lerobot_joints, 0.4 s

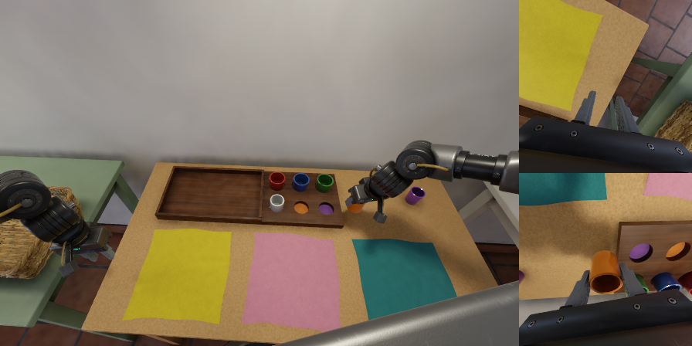R joints 61 62 -91 101 -50 -28 122, 489 -429 871, 30 -1 -95, 5 100 0, 50. L joints 72 50 -97 101 -71 -15 134, 460 360 891, 0 0 -100, 9 100 0, 35. Torso joints 854. Base. Head -12 50. Camera 126 -16 1545, 63 -13 -77, -21 -98 0
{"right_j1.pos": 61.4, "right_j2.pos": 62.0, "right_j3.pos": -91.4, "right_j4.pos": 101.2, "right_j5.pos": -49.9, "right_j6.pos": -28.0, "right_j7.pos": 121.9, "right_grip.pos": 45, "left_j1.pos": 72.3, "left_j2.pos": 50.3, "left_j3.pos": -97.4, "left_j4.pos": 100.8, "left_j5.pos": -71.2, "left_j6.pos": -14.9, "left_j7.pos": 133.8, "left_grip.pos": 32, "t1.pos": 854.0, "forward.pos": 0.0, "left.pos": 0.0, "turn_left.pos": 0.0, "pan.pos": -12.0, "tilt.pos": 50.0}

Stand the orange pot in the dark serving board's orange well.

{"right_j1.pos": 64.6, "right_j2.pos": 49.0, "right_j3.pos": -92.1, "right_j4.pos": 100.3, "right_j5.pos": -56.3, "right_j6.pos": -31.4, "right_j7.pos": 126.8, "right_grip.pos": 36, "left_j1.pos": 72.4, "left_j2.pos": 50.4, "left_j3.pos": -97.3, "left_j4.pos": 100.9, "left_j5.pos": -71.2, "left_j6.pos": -14.8, "left_j7.pos": 133.8, "left_grip.pos": 32, "t1.pos": 853.3, "forward.pos": 0.0, "left.pos": 0.0, "turn_left.pos": 0.0, "pan.pos": -12.0, "tilt.pos": 50.0}
